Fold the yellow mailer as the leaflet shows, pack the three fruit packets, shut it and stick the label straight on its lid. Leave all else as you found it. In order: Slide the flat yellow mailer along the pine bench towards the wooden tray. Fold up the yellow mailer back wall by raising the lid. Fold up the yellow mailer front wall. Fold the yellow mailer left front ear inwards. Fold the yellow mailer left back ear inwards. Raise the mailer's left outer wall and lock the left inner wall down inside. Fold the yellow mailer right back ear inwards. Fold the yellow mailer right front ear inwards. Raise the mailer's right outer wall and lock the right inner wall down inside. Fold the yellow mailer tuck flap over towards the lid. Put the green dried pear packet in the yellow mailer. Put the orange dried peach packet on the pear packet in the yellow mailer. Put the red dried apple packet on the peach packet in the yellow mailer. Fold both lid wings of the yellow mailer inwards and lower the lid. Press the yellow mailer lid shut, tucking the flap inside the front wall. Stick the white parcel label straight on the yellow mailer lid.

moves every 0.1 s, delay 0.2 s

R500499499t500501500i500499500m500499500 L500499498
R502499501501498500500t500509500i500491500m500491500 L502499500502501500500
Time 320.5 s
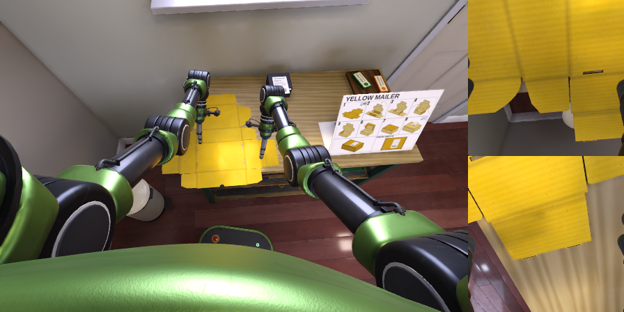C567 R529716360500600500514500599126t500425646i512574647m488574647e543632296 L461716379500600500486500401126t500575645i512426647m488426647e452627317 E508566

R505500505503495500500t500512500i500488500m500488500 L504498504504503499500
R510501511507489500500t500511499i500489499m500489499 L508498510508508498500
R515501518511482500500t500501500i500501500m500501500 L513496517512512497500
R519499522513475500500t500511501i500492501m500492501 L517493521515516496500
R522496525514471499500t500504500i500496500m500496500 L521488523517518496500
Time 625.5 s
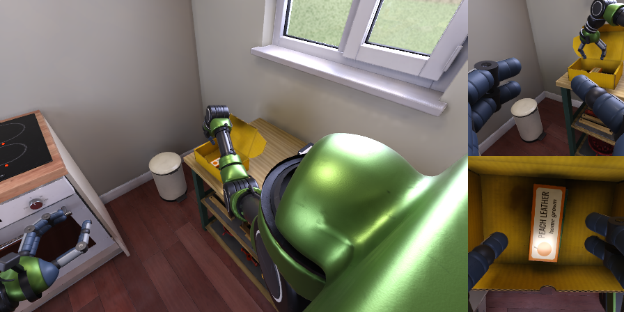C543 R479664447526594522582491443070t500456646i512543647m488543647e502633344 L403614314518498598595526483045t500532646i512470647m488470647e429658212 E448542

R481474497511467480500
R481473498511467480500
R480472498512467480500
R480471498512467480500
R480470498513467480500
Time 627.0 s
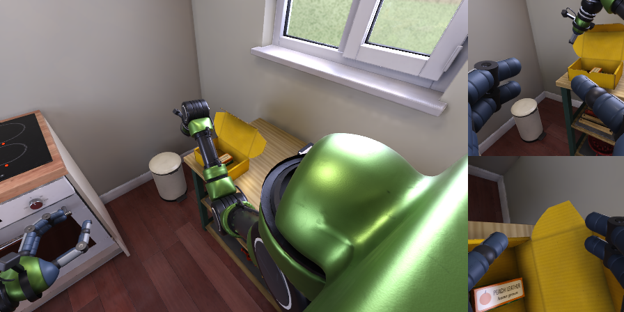C543 R457630446499541591551422536070t500456646i512543647m488543647e496639335 L403614314518498598595526483045t500532646i512470647m488470647e429658212 E448542

R491474489513469480500
R493477487512471481500
R494482489510476484500
R496486490507482488500
R497492494504489493500
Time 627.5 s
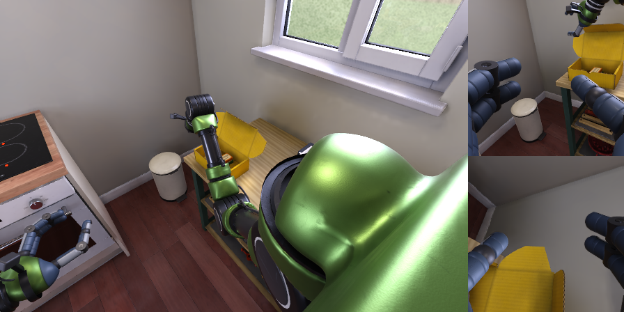C543 R452619443469529591511406534070t500456646i512543647m488543647e497640335 L403614314518498598595526483045t500532646i512470647m488470647e429658212 E448542

R499495496
hold
hold
hold
hold
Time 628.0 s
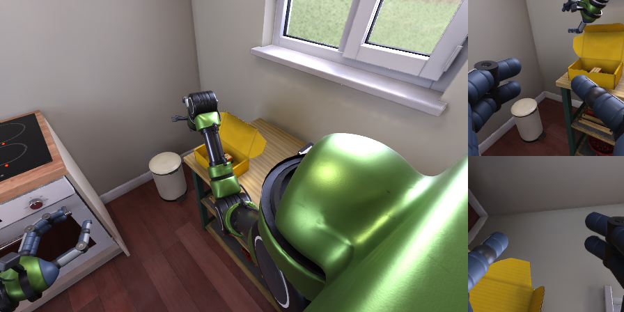C543 R451617441460528587499405530070t500456646i512543647m488543647e498639336 L403614314518498598595526483045t500532646i512470647m488470647e429658212 E448542

B495499496
B488498489
B478496481
B469495473
B460493465
B452493459
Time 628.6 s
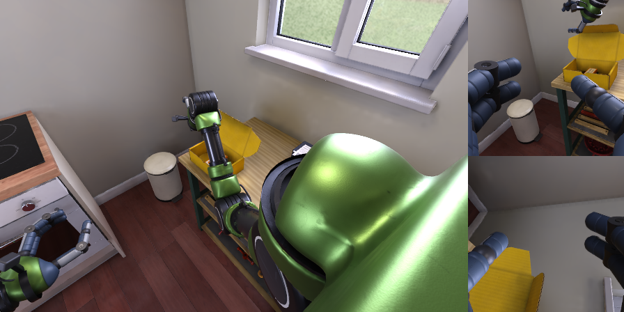C543 R452617441460528587498405530070t500456646i512543647m488543647e502639334 L404614313518498598595526483045t500532646i512470647m488470647e432659212 E448542

B445492453
B440491448
B436491443
B432491441
B429491439
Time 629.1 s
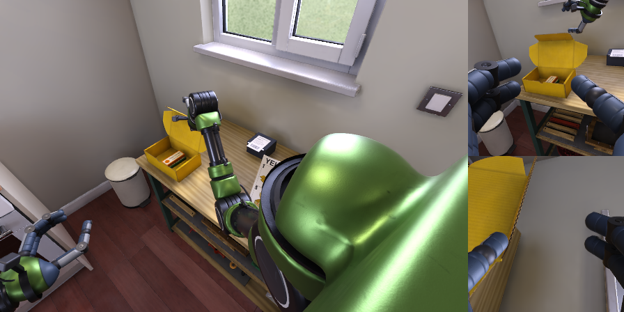C543 R451617441460528587499405530070t500456646i512543647m488543647e504639334 L404614314518498598595526483045t500532646i512470647m488470647e432659212 E448542

B428490438
B429490437
B430490438
B433491441
B436492445
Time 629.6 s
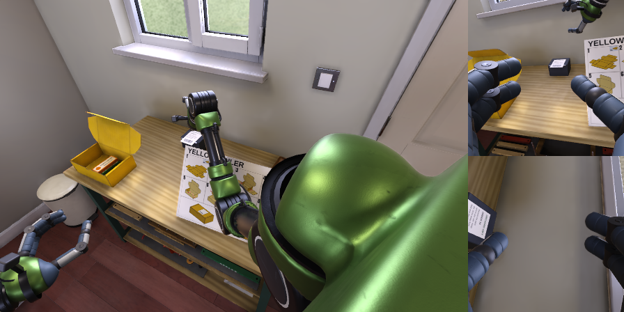C543 R451616441460528587499405530070t500456646i512543647m488543647e503639334 L403614314518498598595526483045t500532646i512470647m488470647e431659212 E448542

B442492449
B448492454
B455493460
B462494467
B471495474
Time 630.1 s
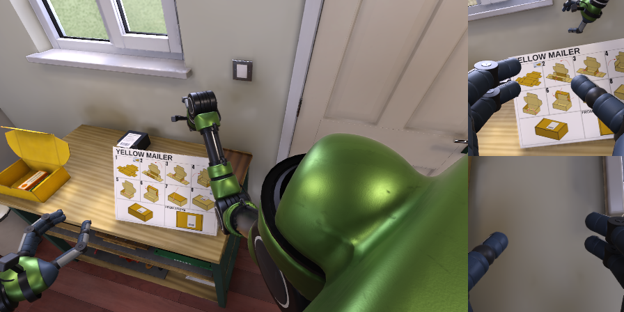C543 R450616441460528587499405530070t500456646i512543647m488543647e500639335 L403614314518498598595526483045t500532646i512470647m488470647e430658213 E448542

B480496482
B489498490
hold
hold
hold
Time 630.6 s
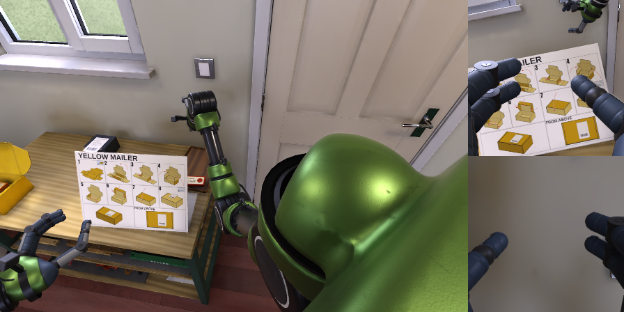C543 R450616441460528587499405530070t500456646i512543647m488543647e496639336 L403614314518498598595526483045t500532646i512470647m488470647e427658213 E448542

hold
hold
hold
hold
hold
